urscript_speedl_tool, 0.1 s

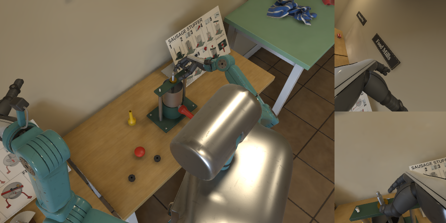R 52 995 902, -76 58 -31, -38 0 93, 25, tips 14 18 125, 15 72 126, 6 44 64. L -374 487 386, -28 11 95, 95 -14 30, 96, tips 15 12 123, 21 -106 124, 4 -106 125. Base. Camera 2048, 0 82 57, 100 0 0

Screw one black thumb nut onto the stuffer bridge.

speedl(in_tool([0.046, -0.002, -0.131, 0.03, -0.05, -0.02]), a=5) # right
rq_move(135) # right
set_thumb([0.000, -0.027, 0.000]) # right
set_index([0.000, 0.045, 0.001]) # right
set_middle([0.000, -0.002, 0.016]) # right
speedl(in_tool([0.000, 0.000, 0.000, 0.00, 0.00, 0.00]), a=5) # left
rq_move(0) # left
set_thumb([0.000, 0.000, 0.000]) # left
set_index([0.000, 0.000, 0.000]) # left
set_middle([0.000, 0.000, 0.000]) # left
set_base([0.000, 0.000, 0.00])
